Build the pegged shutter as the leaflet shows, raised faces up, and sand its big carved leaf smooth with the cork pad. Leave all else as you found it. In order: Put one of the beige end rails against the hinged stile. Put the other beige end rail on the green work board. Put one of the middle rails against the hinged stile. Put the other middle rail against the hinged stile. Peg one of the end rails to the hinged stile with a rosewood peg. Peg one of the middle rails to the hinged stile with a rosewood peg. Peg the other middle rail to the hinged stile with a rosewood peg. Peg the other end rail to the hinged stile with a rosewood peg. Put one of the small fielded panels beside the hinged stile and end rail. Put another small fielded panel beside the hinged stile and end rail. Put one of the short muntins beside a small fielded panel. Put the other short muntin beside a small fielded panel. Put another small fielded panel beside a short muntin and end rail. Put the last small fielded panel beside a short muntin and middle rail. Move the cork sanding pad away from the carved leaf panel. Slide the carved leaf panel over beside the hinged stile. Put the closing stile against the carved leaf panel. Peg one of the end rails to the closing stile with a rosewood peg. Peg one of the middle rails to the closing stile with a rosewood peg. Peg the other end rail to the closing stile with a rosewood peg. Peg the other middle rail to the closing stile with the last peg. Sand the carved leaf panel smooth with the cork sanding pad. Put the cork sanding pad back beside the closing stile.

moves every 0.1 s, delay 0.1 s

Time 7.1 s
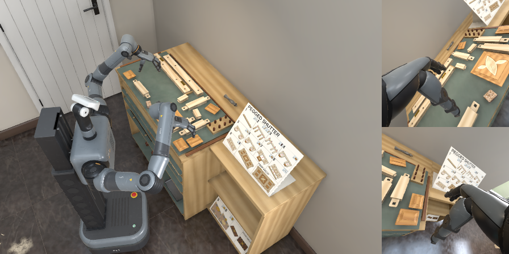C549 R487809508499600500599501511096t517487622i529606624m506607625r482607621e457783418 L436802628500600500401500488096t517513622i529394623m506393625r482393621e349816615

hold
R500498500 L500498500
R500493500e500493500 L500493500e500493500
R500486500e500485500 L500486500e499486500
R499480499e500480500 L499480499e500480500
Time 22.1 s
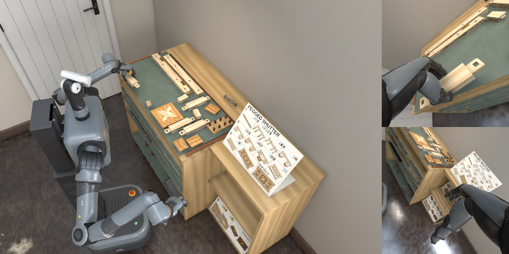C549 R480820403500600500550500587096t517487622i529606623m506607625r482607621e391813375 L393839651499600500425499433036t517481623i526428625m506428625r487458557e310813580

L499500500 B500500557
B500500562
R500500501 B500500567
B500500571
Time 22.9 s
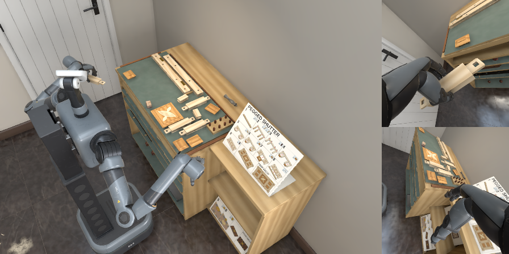C549 R504820457500600500512500599096t517487622i529606623m506607625r482607621e432813394 L327839650499600500457499409036t517481623i526428625m506428624r487458557e279813553

B500500585
L500499500 B500500587
B500500587
B500500586
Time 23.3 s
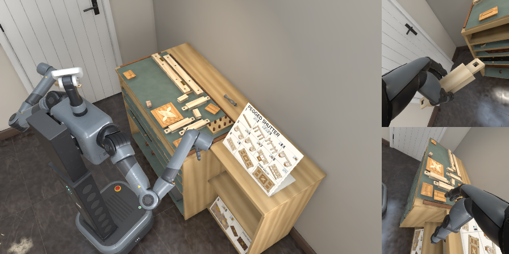C549 R508820493500600500487500599096t517487622i529606623m506607625r482607621e454813414 L287839636500600499482499402036t517481623i526428625m506428624r487458557e266813530

B500500586
B500500585
B500500582
B500500579
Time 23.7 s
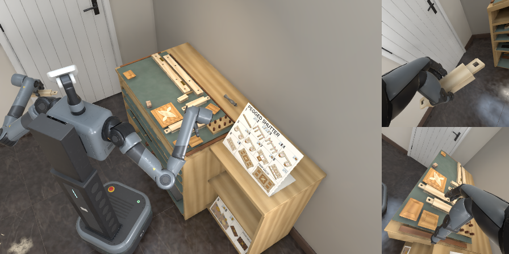C549 R502820530500600500462500592096t517487622i529606623m506607625r482607621e470813440 L253839612500600499507499400036t517481623i526428625m506428624r487458557e258813505

B500500575
B500500573
B500500568
B500500564
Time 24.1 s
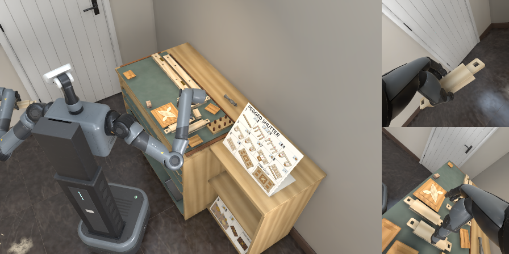C549 R490820560500600500443500582096t517487622i529606623m506607625r482607621e478813466 L228839585500600499529499404036t517481623i526428625m506428624r487458557e257813481

B500500560
L501500501 B500500553
B500500547
R501500499 B500500541
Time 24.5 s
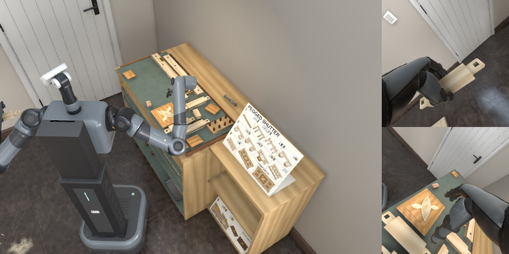C549 R475820581500600500429500571096t517487622i529606623m506607625r482607621e480813487 L214839560500600499545499411036t517481623i526428625m506428624r487458557e261813462

B500500536
L500499500 B500500529
B500500523
B500500516
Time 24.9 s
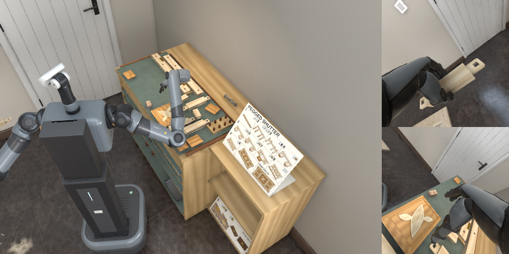C549 R466820591500600500422500563096t517487622i529606623m506607625r482607621e480813500 L207839545500600499554499416036t517481623i526428625m506428624r487458557e264813451

R501500499 L501499501 B500500508
B503500502
B512500499
B525500499
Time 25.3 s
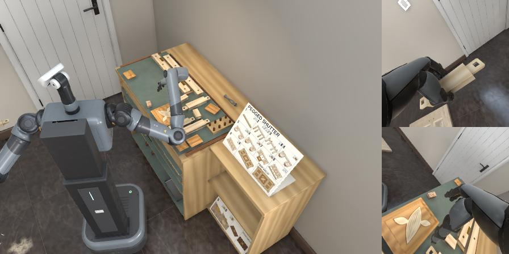C549 R463820594500600501421500561096t517487622i529606623m506607625r482607621e479813504 L206838542500600500556500417036t517481623i526428625m506428624r487458557e265813449

B538500499
B549500500
R500501504499500500500 B557500500
B560500500
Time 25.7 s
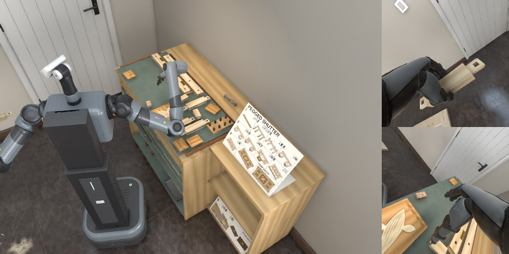C549 R462820612500600500421500561096t517487622i529606623m506607625r482607621e478813518 L204839560500600499556499417036t517481623i526428625m506428624r487458557e263813464

R500500499 B562500500
B559500500
L500500500 B553500500
Lt502474493m500515495r500499500 B543500500
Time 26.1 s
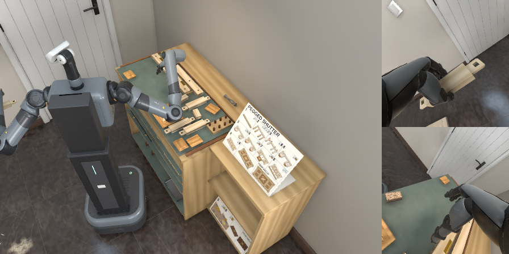C549 R459820638500600500421500561096t517487622i529606623m506607625r482607621e475813544 L201839586500600499556499417036t517481623i526428625m506428624r487458557e260813490

B531500500
L500498496501500500500 B518500500
B506500499
B500500495
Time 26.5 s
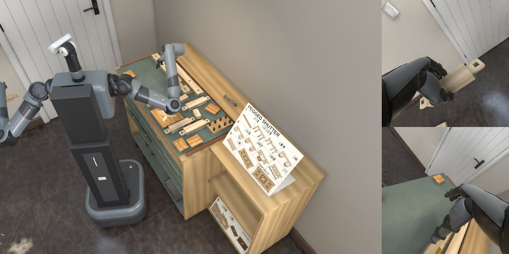C549 R457821650500600500421500561096t517487622i529606623m506607625r482607621e473813559 L200839598500600499556499417036t516481623i526428625m506428624r486457557e259813504

B499500488
B500500480
L501500502 B500500473
R501501501 L501500502 B500500467
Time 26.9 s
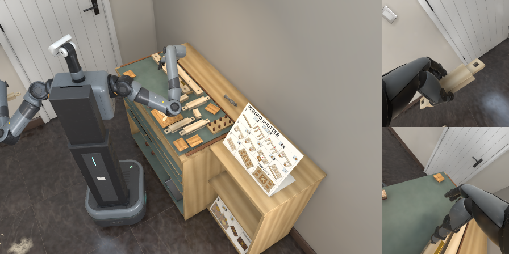C549 R462820645500600500424500565096t517487622i529606623m506607625r482607621e474813555 L202839603500600500552500415036t516481623i526428625m506428624r486457557e258813507

R501500499 B500500461
B500500456
L501499501 B500500450
B500500445
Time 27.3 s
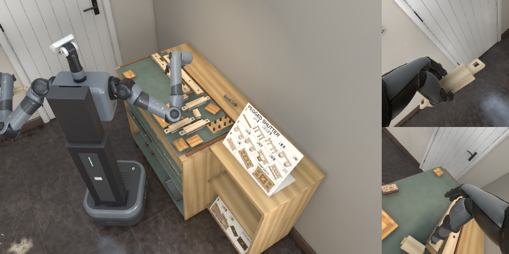C549 R473820631500600500432500573096t517487622i529606623m506607625r482607621e474813542 L211839622500600500542500409036t516481623i526428625m506428624r486457557e254813518

R501500500 B500500440
R501500499 B500500436
B500500432
B500500428
